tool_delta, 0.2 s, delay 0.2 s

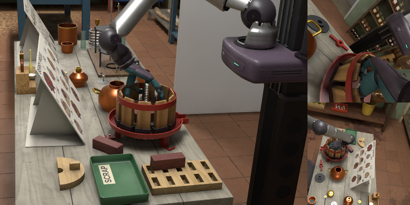R -5 684 1628, 4 97 -24, 94 4 33, 67, tips 16 -6 124, 19 32 78, 4 118 123, -13 114 119, -29 107 101. Base. Camera 799, 2 39 92, 100 -6 0

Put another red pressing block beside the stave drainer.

R502500508500500500500i500500500m500500500r500500500l500502500 B500500500
